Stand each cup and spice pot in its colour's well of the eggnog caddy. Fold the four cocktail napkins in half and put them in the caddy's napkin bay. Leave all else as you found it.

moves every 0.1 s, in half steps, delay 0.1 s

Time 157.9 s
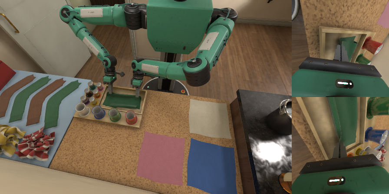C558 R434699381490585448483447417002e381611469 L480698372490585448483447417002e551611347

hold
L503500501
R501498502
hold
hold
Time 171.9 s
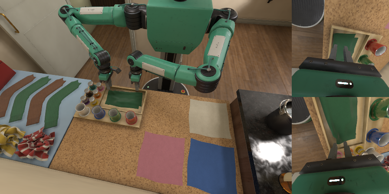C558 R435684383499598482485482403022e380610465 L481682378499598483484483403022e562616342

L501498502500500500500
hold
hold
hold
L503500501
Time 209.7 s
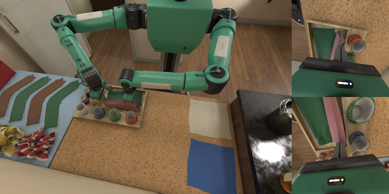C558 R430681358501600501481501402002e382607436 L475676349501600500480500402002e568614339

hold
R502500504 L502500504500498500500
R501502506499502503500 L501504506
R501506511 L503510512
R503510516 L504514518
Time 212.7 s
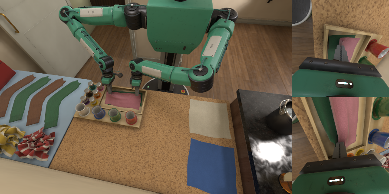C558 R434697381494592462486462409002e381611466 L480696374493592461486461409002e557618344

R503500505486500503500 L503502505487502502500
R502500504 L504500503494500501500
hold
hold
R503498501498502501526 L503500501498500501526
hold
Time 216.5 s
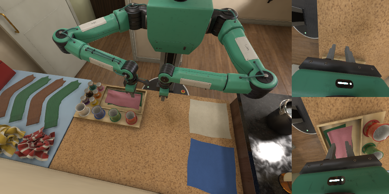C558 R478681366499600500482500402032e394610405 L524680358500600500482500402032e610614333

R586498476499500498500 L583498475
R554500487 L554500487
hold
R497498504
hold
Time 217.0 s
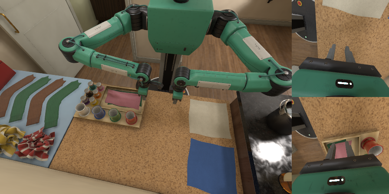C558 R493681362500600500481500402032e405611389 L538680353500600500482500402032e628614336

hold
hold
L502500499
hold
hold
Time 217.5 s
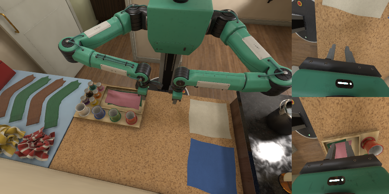C558 R493681362500600500482500402032e405611389 L538680353501600500482500402032e628614336

hold
hold
R539498490e534498466 L539498490
R578498478e568502434 L577498476
R598500472e582506427 L597500471
R596502473e583506433 L595502472
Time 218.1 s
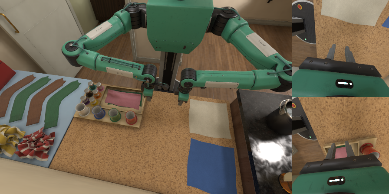C558 R503681358500600500482500402032e412611382 L548680349501600500482500402032e637612339

R592496473 L589496472
R588496475 L589496472499500498500
R588498475 L589496472
R591500476 L589498472
R591498476501500497500 L589498472
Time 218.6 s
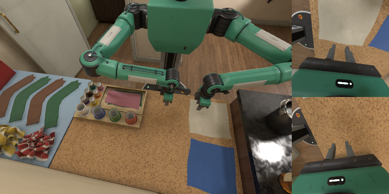C558 R529681351499600500482500402032e435613366 L573680341500600500482500402032e662611352

R588498475e587502469 L589498472e566490557
R585498474 L587496473
R588498475 L587496473
R586498476 L585498474
R580500477 L582500476
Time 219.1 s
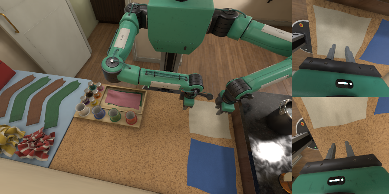C558 R554681343500600501482501402032e460614358 L598680333500600500482500402032e680610369

R566508481 L568506480
R553518485 L554516483
R533534491 L535532490
R518548496e530524501 L520548495
R508554498 L508554498
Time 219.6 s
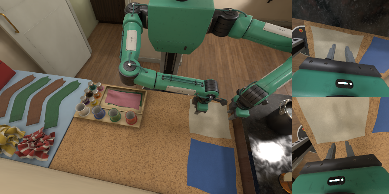C558 R569687338500600501482501402032e478618356 L614685328500600501482501402032e688611380

R501552502 L503550501e493508490
R499538503500500500500 L499536503
R497522504 L496520502
R499510503 L499508503
L499500503
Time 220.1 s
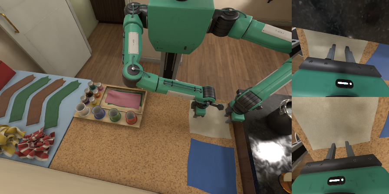C558 R570698338500600501482501402032e480624357 L614696328500600501482501402032e687613379

hold
hold
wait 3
R495498503 L495496503
hold
hold
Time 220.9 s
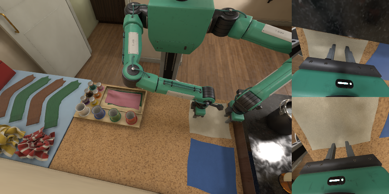C558 R569698338500600501482501402032e480625357 L614696328500600500482500402032e687613379

L499498503
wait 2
R499500503 L499500503
R499502503 L497504504
R500510504 L497512504
R498516505498498501500 L496520506
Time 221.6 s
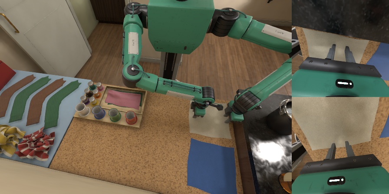C558 R569699338500600501482501402032e480625357 L614697328500600500482500402032e687613378

R498520505 L496524506
R498520505 L496522506
R498514505 L498518505
R500508504 L497510504
L497502504
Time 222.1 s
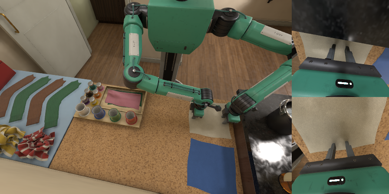C558 R569704339499600500483500402032e480628358 L613703329500600500482501402032e686616377

R498500501
L499498503
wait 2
R499500503 L499500503
R499502503 L499502503
R499504503 L499504503
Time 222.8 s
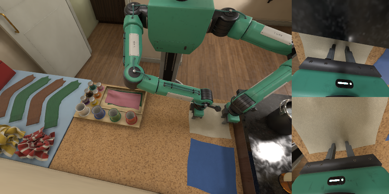C558 R570705339499600500483500402032e481628358 L613704329500600500482500402032e686616377

R499504503 L498504501
R499504503 L498504501
hold
hold
R499506503
hold
R499504503
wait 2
R499504503499500498494 L499504503500500500494
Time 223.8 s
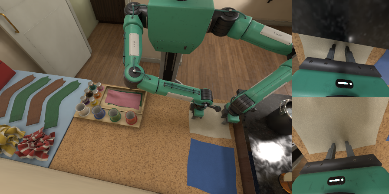C558 R570705339499600500483500402032e481629358 L613704329500600501482501402032e686616377

hold
L498502501
hold
R498504501500500500494 L498504501500500500494
hold
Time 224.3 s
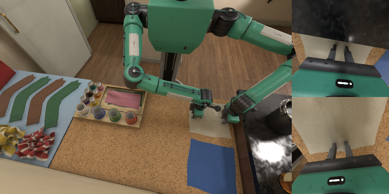C558 R570705339500600500483500402021e481629358 L613704329500600501482501402020e686616377

R498504501500500500497 L499504503
hold
R496504502500500500496 L499502503500500500493
L499504503
R496504502500500500497
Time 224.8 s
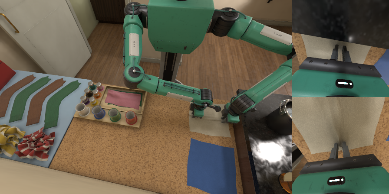C558 R570705339500600500483500402015e481629358 L613704329500600501482501402014e686616377

hold
R498504501500500500494 L499502503500500500493
R498504501500500500494 L499504503500500500493
L501504502500500500495
hold
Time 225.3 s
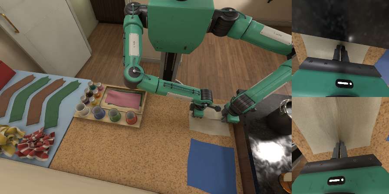C558 R570705339500600500483500401004e481629358 L613704329500600501482501402001e686616377

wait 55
L501502502
R497500504 L501500502
R497494504 L501494502
R498486501500500500495 L499486503
R498478501 L499478503
R497474504 L499474503
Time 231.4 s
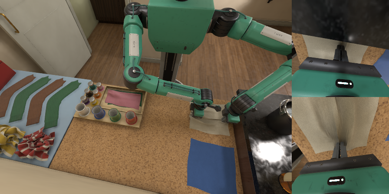C558 R570704339500600500483500401002e480628358 L613703329500600501482501402001e686616378

R497478504 L498476501
R499482503 L498480501
R499486503 L499486503
L499492503
R499496503
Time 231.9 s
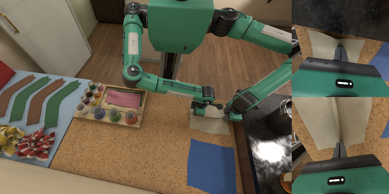C558 R570699339500600500483500401002e480626357 L613698329500600501482501402001e687614379

hold
hold
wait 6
R496492502 L499492503
R496486502 L499486503
R499474503 L498474501
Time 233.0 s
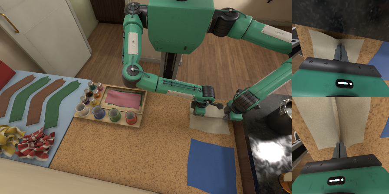C558 R570697339500600500483500401002e480625357 L613697329500600501482501402001e687614379

R499464503 L498464501
R498454501 L498452501
R499444503 L499442503
R497438504e500464496 L499438503
R497438504 L499438503
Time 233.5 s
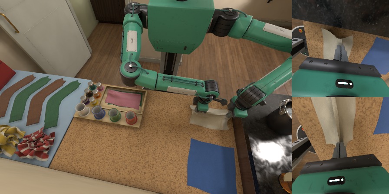C558 R570686339500600500483500401002e479620356 L613685329500600500482500402001e688612380

R498436501 L498436501
R498438501 L498436501
R497438504 L499438503
R495444504 L497444504
R488454503 L490452503
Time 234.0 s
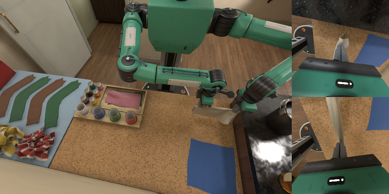C558 R570669339500600500483500401002e478611356 L613668329500600501481501402001e689608382

R479464503e482478500 L479464503e488486484
R465476506e468482502 L465476506e482488473
R451486508 L451486508e475494463
R435494509 L438492510e467494454
R427498511 L430498512
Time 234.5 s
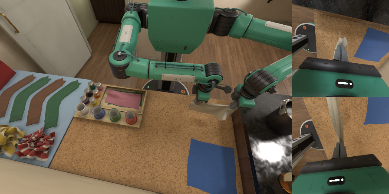C558 R561662340500600500483500402002e470605356 L604661330500600501481501402001e686605377

R426498512 L426498512
R426498512 L424498513
R426500512 L424498513
R423498511e426496522 L424498513
R423498511e428494526 L424498513
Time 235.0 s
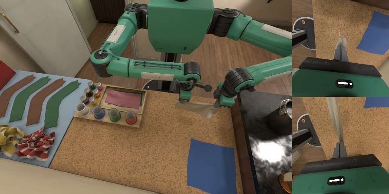C558 R540662343500600500483500402002e451607360 L584661333501600501482501402001e674604362

R426498512e429498528 L424500513
R426500512498502501500 L426500512
R425498510 L425498510
R424502513 L424500513
R423498511 L424496513
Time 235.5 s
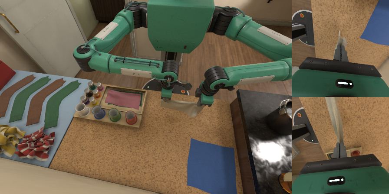C558 R520662345500600499482499402002e431606368 L563662335501600501482501402001e657602349

R424498513 L424498513
R430498512 L430498512
R457498508 L457498508
L487498504
hold
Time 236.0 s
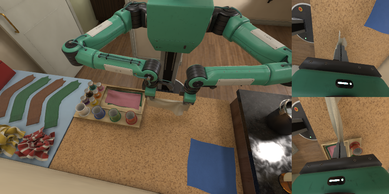C558 R503662347500600500482500402002e416607379 L547661338501600500482501402001e640603340

hold
hold
hold
R467498505 L468498507
R435498509 L436498511
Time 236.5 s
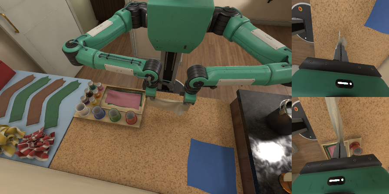C558 R503662347500600500482500402002e416606379 L547661338501600500482501402001e640603340

R419498512 L419498512
R421500512 L421498512
R426500512 L426498513
R427498511 L430500512
R427498511 L427500511
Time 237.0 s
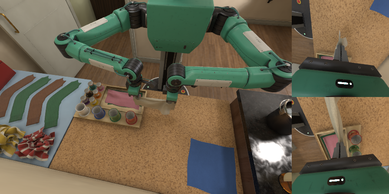C558 R482662349501600500482500402002e402607393 L525661340501600501482501402001e620603334

R426498512 L427498511
R426498512 L428498513
R427498511 L428498513
R427498511499502503500 L427498511
R427498511 L427498511
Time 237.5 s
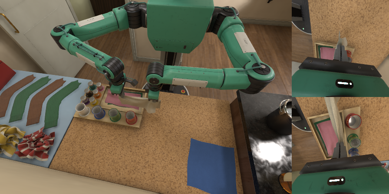C558 R461662352501600500482500402002e391608411 L505662343501600500482501402001e599604333

R427498511 L427498511
R427498511 L430498512
R428498513 L430498512
R430498512 L432498511
R436498511 L438498510
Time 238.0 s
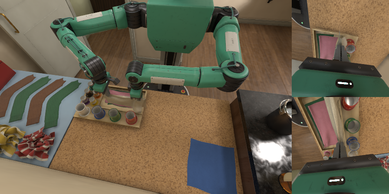C558 R440662354500600499481499402002e384608427 L484662346501600500482501402001e578604336

R446498508 L448498507
R461502506 L462502505
R473508504 L476508505
R488514503 L490516503
R496516502 L498520501
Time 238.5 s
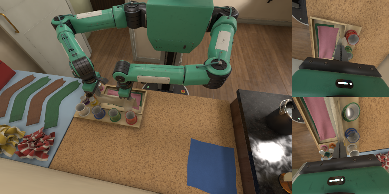C558 R428664356500600499481499402002e382608437 L472663347501600500482500402001e565605340

R501514502 L503516501
R503508501 L505508502
L505502502
hold
R501498502
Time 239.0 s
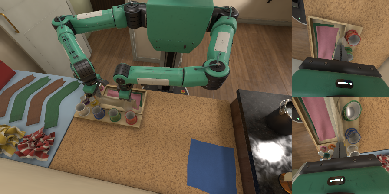C558 R428667356500600499481499402002e382609437 L472667347501600500482500402001e565607340

hold
hold
hold
hold
hold
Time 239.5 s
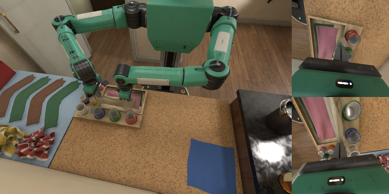C558 R428667356500600499481499402002e382609437 L472667347501600500482500402001e565607340

hold
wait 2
R504500503503502501500 L503500501500502500500
R504504503 L504504503500504500500
R503512501 L504510503
R501518502 L503514501
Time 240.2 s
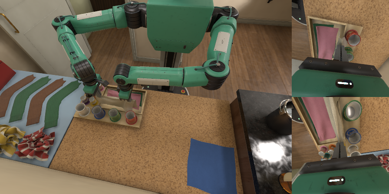C558 R428668356500600501480501402002e382610436 L472667347501600500480500402001e565607340

R502524504500500500500 L503518501
R504526503 L504522503
R503526507 L506524508
R503524512 L506524513
R504520518 L507518519
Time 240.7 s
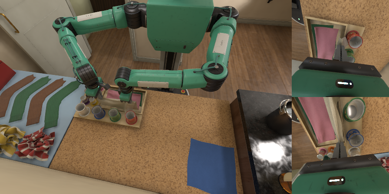C558 R429675356500600501480501402002e382612436 L472673348501600500480500402001e565610340

R505514524 L508514525
R507510528 L510510529
R508508530 L509508531
R508508530496500502500 L508508530496500502500
R508508530493500503500 L508510530494500501500
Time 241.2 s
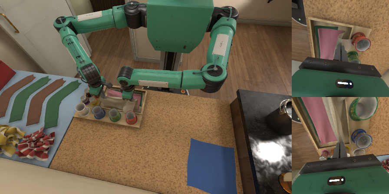C558 R430679362500600501480501402002e381612441 L473677354500600500480500402001e565613340

R508508530490498503500 L510510529492500502500
R506510526490500503500 L509510527490500503500
R504510522490500503500 L506508522490498503500
R504508518492500502500 L506508517492500502500
R503504512495500503500 L505506511494500501500
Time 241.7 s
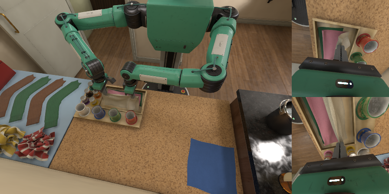C558 R431682369499600492481492402002e380612450 L475681361498600492480492402001e565613341

R503502507496500502500 L503502507496500500500
hold
hold
hold
hold
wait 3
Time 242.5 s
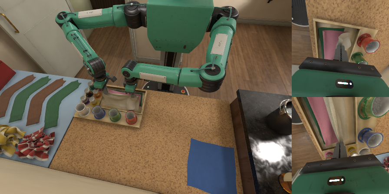C558 R431683371498599489481489402002e380612452 L475682363498599489480489403001e564612341

hold
R502500504496500502500 L504502505496498502500
R502502508494500501500 L503504507494498501500
R502506513490500503500 L504508513490500503500
R502512517487500504500 L506512517486500503500
R504518522482500504500 L507516523482500504500
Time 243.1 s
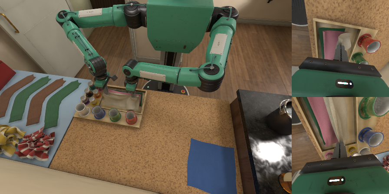C558 R432685373497599483481483403002e380611455 L475684364496598483481483403001e563612341

R503520525478500506500 L508522525479500503500
R504524527477500507500 L509526527478500504500
R503526525474500506500 L508526525476500505500
R505528524474500506500 L508526525475500503500
R505526524477500507500 L507526523475498503500
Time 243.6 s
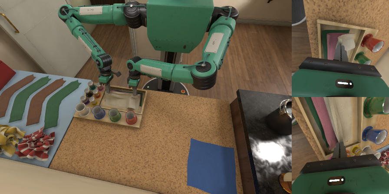C558 R433691379493593463482462409002e381610466 L477691371492593463482462409001e558612344

R502522519480500505500 L507524519481498502500e471520518
R503516514487500504500 L507518514486500503500e486528511
R503510512490500503500 L507512510490500503500e491528509
R503506507 L505508506494500501500e495526507
hold
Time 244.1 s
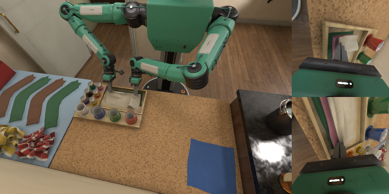C558 R434696383491586450483449415002e381608471 L477696375490586450483449415001e552617348

R499500503
hold
hold
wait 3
R500498500498500501526 L503498501500498500526
hold
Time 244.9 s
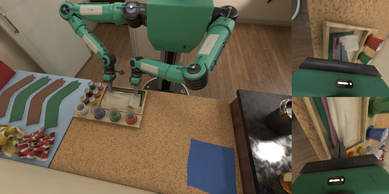C558 R434697383491586450483449415003e381608471 L477696375490586450483449416003e552619348

L503498501
hold
hold
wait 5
R505498502 L505500502
hold
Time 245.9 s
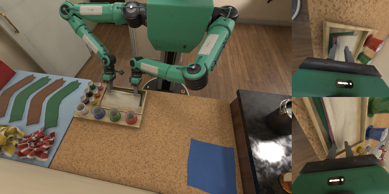C558 R434697383491586450484449416028e381608471 L477696375490586450484449416027e552619348

hold
R503498501 L503498501
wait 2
R504496503 L504496503
R502494504503500501500 L503492505502500499500
R503492505504500500500 L503486507506500499500
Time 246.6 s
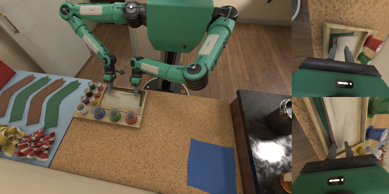C558 R434697383491586450484449415028e381608471 L478696375490586450484449415027e552619348

R503488507506500499500 L504482509508500498500
R504484509508500498500 L503480512510500497500
R503480512510500497500 L503480512513500498500
R503482512508500498500 L504482509511500499500
R504484509508500498500 L503486505508500498500
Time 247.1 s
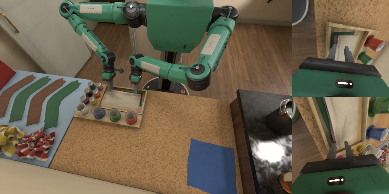C558 R434694385492589456483455412028e381607473 L478692377492590457483457412027e554618346

R503484505508500498500 L498488496510500497500
R499484503508500498500 L494490487514500497500
R496486497510502497500 L492490479518500496500
R494484492511502499500 L490488476521500497500
R491478491514500497500 L491490478521500497500
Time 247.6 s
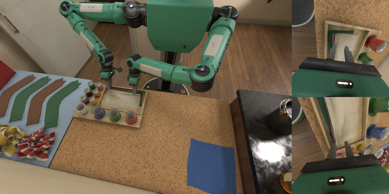C558 R434690386494593463482463409028e381607473 L477689375495595469482468407027e558618344

R488474488516500497500 L492492479518500496500
R487472486519500498500 L492492484514500497500
R486470485521500497500 L493496486510500497500
R485466483522500496500 L491500482510500497500
R486468485522500496500 L489504477511500499500
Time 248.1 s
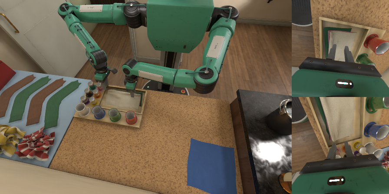C558 R429682382496598481481481404028e381608468 L474688369498599485481485403027e561619343

R489470486518500496500 L486506471513500498500
R489472487516500497500 L482506468514500497500
R491478491514500497500 L482504473513500498500
R492484493511500499500 L487504477510500497500
R496488495506500499500 L493502486506500499500
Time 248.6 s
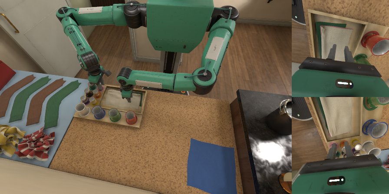C558 R426676378500600498481498402028e380609460 L469689361500600498481498402027e560622344

R497492499504500498500 L497500493503500501500
R501494502
L501498502500500500500
hold
L503498501
